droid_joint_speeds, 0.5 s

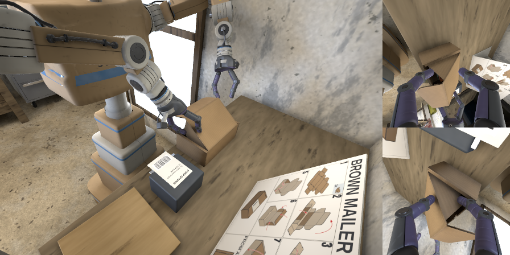R joints 109 20 -108 108 -50 -13 -19, 465 -49 954, 41 38 -83, -85 -16 -50, 45, tips 0 -31 146, 0 30 147. L joints 121 41 -119 110 -42 5 -33, 479 174 994, 38 -41 -83, 87 -16 47, 50, tips 0 34 146, 0 -33 147. Torso joints 473. Base. Camera 694 -440 1357, -38 65 -65, 83 55 7

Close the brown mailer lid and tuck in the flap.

[0.00, 0.00, 0.00, 0.00, 0.00, 0.00, 0.00, 0.76, 0.000, 0.000, 0.000, 0.000, 0.000, 0.000, 0.20, -0.49, 0.18, 0.11, -0.27, -0.03, 0.77, 0.59, 0.000, 0.002, 0.000, 0.000, 0.000, 0.000, 0.000, 0.000, 0.000, 0.000]
